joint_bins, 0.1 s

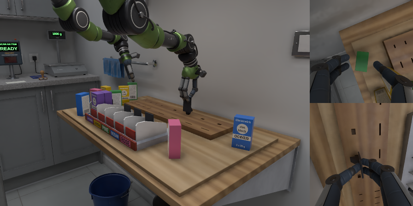R joints -16 28 55 -10 -53 -161, 650 -71 109, -14 0 -99, -99 0 14, 0, tips 0 -8 145, 12 7 146, -12 7 146. L joints 24 36 47 32 -101 35, 657 394 148, 30 -2 -95, -42 -90 -12, 56, tips 0 37 145, 12 -36 147, -12 -36 147. Torso joints 837. Base. Camera -68 -743 338, 60 76 -25, 78 -62 0

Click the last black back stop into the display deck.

124 119 147 126 118 132 0 128 129 126 128 126 126 128 127 127 128 128 128 128 128 128 112 128 128 128 128 128 128 128 128 128 128 128 128 128
